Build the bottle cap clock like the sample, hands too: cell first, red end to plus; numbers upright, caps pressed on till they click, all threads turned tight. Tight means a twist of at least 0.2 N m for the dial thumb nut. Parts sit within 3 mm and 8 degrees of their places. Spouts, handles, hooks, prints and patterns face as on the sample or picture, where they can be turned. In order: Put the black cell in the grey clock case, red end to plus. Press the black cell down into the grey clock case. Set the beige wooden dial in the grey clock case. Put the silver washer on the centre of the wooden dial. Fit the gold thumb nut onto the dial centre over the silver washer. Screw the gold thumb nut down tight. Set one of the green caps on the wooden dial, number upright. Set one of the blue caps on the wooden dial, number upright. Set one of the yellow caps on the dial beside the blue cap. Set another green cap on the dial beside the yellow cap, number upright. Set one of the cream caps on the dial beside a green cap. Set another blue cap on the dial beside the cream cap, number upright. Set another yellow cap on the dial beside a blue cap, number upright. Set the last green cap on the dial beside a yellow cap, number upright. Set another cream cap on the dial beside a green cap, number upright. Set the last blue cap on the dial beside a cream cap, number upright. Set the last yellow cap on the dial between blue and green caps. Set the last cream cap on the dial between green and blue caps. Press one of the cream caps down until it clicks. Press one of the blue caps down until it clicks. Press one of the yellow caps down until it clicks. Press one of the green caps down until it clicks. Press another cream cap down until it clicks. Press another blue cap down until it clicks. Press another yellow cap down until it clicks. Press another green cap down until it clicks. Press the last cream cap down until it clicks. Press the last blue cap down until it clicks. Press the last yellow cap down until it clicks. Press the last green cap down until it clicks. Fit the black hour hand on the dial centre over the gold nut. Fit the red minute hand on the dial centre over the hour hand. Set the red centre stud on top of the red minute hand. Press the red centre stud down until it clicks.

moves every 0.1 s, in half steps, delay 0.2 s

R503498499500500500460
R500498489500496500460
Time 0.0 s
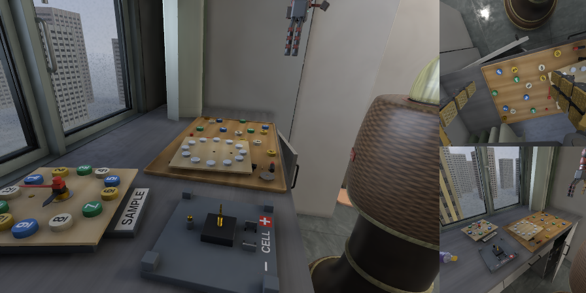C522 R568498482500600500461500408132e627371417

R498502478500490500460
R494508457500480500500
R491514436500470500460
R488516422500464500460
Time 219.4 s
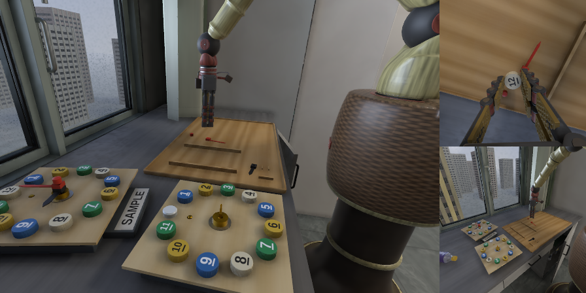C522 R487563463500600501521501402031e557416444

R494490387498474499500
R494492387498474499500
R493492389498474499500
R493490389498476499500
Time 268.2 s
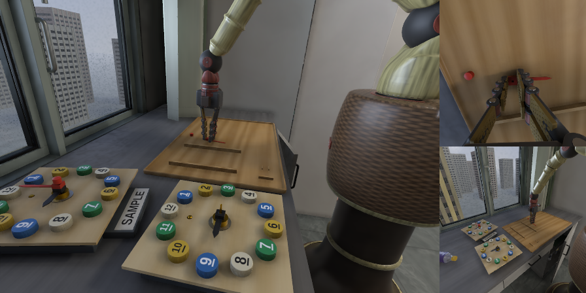C522 R490576459500600500594500467016e553423442

R503482499
R502468494
R503450477500508500500
R508446458498518499500
R508450438500536500500
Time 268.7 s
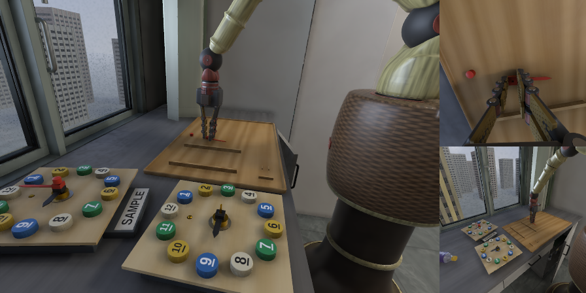C522 R490574458500600501594501467016e554421441

R511464425500550500500
R509476419500556500500
R509480419498558499500
R510484418498560499500
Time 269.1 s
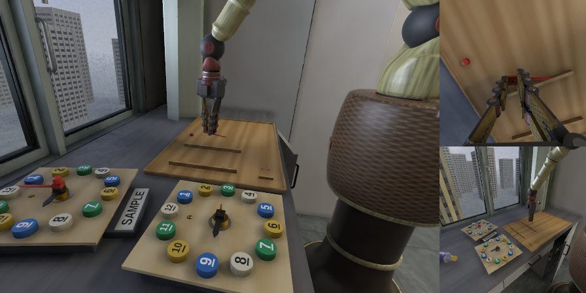C522 R491565447500600501584501446016e557413434

R510484418498560499500
R510486416498560499500
R510484418497560501500
R510486418500560500500
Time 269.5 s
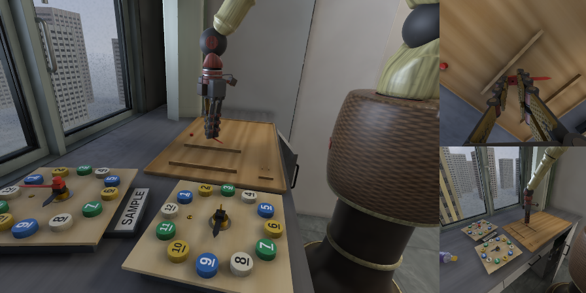C522 R493562430500600501555501416016e559410424

R510484418500560500500
R510484416498560499500
R510484418497560501500
R510484418497560501500
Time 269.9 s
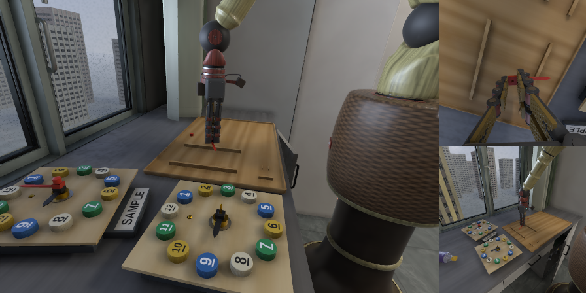C522 R494559412500600501515501401016e560408414

R510484418500560500500
R510486418500560500500
R510486418498560499500
R510486418498560499500
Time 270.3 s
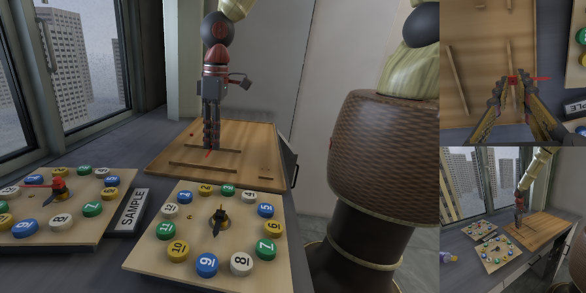C522 R496557395500600501473501404016e563406405

R510484418497560501500
R510486416499560502500
R512484416500560500500
R511484418498560499500
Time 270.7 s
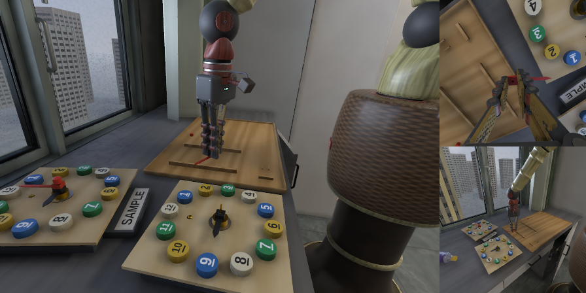C522 R497555377500600501435501424016e564406396

R510484418497560501500
R508486417497560501500
R510486418500560500500
R510488418500560500500
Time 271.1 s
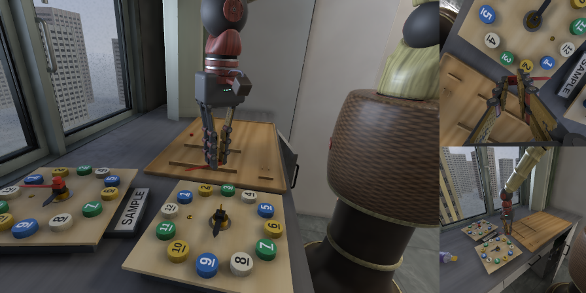C522 R499552360500600500409500458016e566406388

R510490418500560500500
R510502422498552499500
R510514433497542501500
R507520455497526501500
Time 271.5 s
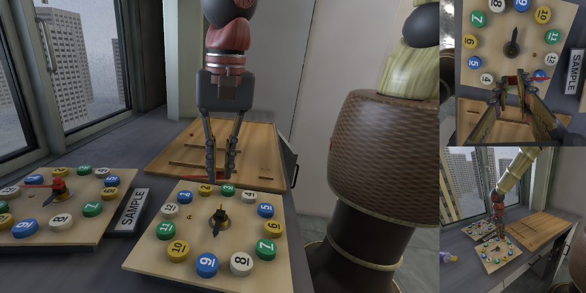C522 R500550342500600501400500499016e568408379

R505518478
R502510494
hold
hold
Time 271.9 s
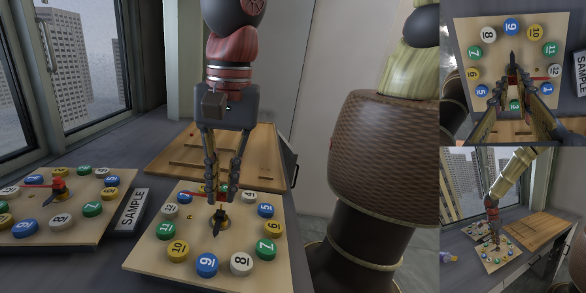C522 R501555332501600500402501519016e567413373

hold
hold
hold
R502500501
R503502503
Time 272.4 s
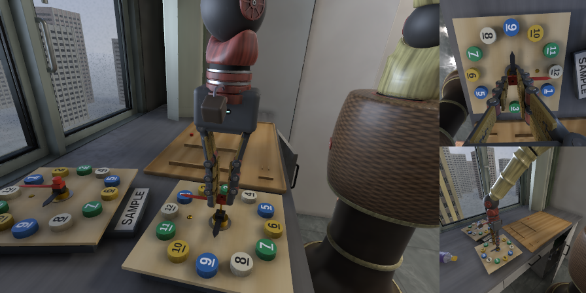C522 R501555332500600500402500519016e567413373

R503504503
R504504501
R504506501
R504508501
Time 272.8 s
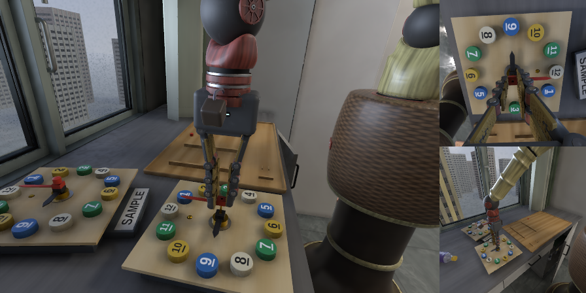C522 R501556332500600500402501519016e566414373

R504508501
R504510501
R504510501
hold
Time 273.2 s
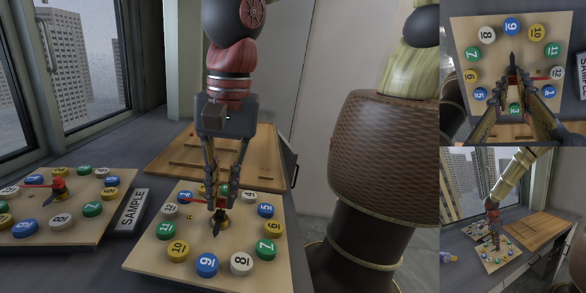C522 R501557332500600499402500519016e566414372

hold
R504524501
R506534502
R506538502
R506532502
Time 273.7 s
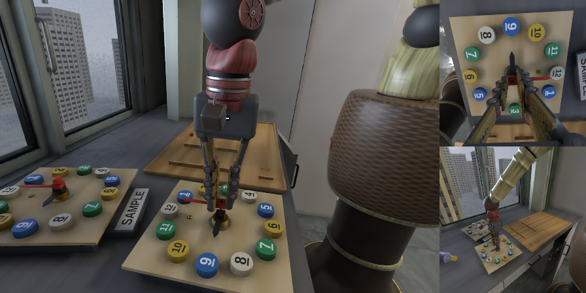C522 R501558332500600500402500519016e565415372

hold
R507518503
hold
hold
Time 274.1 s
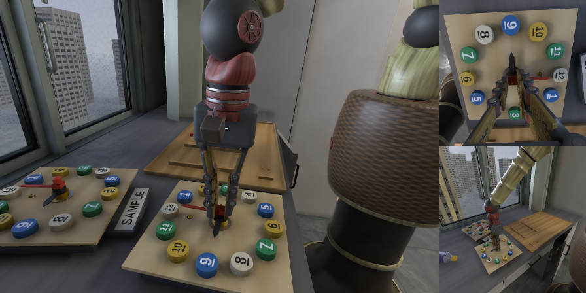C522 R501561332500600500402500519016e564418371

R507520503
R509524504
R509524504
hold
hold
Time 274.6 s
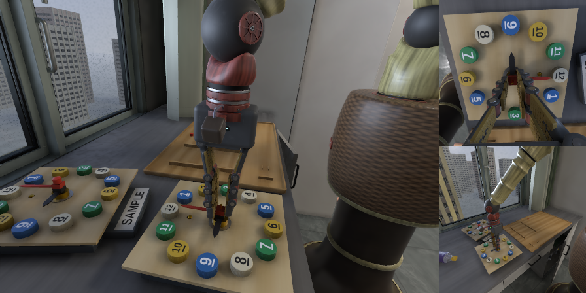C522 R501562332500600499402500519016e564418371

R507516503
R506510502
R504504501
R504500501500500500510
R504498501500500500506
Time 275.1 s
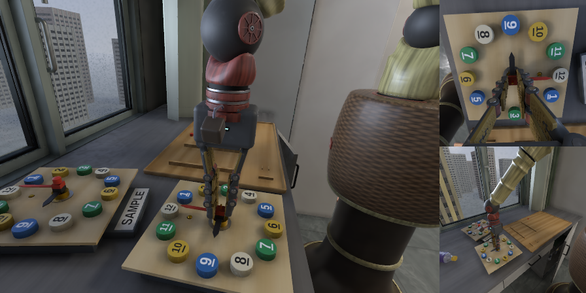C522 R501562332500600500402500519016e564418371

hold
hold
R504498501
hold
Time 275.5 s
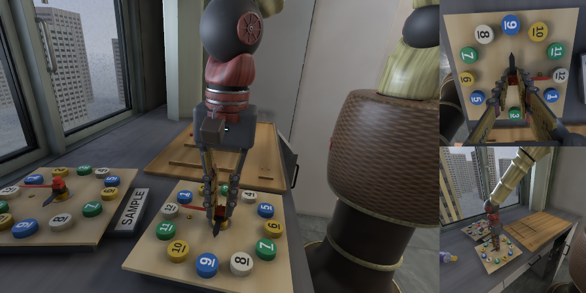C522 R501562332500600500402500519020e565417371

hold
hold
R502496501
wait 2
R502482501
R503468503
R500452517
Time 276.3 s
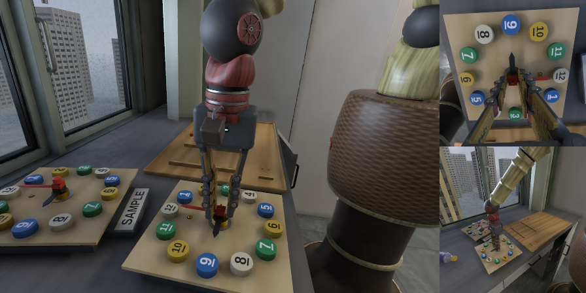C522 R501562332500600500402500519022e565417371

R498450536
R489458565
R483474590
R478492608
